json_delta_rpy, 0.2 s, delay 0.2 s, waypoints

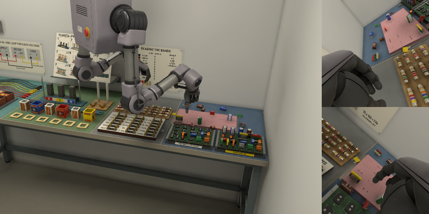R 384 -214 141, -3 -1 -100, 68 73 -3, 56, tips 15 -2 124, 25 96 126, 5 44 75, -11 40 66, -27 38 59. L 370 214 157, 0 0 -100, -82 57 0, 18, tips 15 -30 124, 22 -63 125, 5 -63 125, -11 -40 66, -27 -38 59. Base. Camera -630 -1355 844, 54 73 -42, 81 -58 3

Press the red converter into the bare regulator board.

{"right": {"position": {"x": 18.5, "y": 0.9, "z": -22.1}, "rotation": {"roll": 0.5, "pitch": 2.8, "yaw": 16.1}, "grip": 0.34, "thumb": {"thumb_x": 0.1, "thumb_y": 17.6, "thumb_z": -0.1}, "index": {"index_x": -1.6, "index_y": -16.5, "index_z": -0.1}, "middle": {"middle_x": 0.0, "middle_y": 0.0, "middle_z": -0.1}, "ring": {"ring_x": -0.1, "ring_y": 0.0, "ring_z": 0.1}, "little": {"little_x": -0.2, "little_y": -0.1, "little_z": -0.6}}, "left": {"position": {"x": -0.7, "y": 0.5, "z": 0.0}, "rotation": {"roll": -0.3, "pitch": -0.1, "yaw": 0.4}, "grip": 0.17, "thumb": {"thumb_x": 0.1, "thumb_y": -0.1, "thumb_z": 0.0}, "index": {"index_x": -0.3, "index_y": 0.3, "index_z": 0.0}, "middle": {"middle_x": 0.0, "middle_y": 0.5, "middle_z": 0.0}, "ring": {"ring_x": -0.2, "ring_y": -0.4, "ring_z": -0.3}, "little": {"little_x": -0.3, "little_y": 0.1, "little_z": -0.3}}, "base": {"forward": -0.3, "left": 0.1, "turn_left": 0.0}}
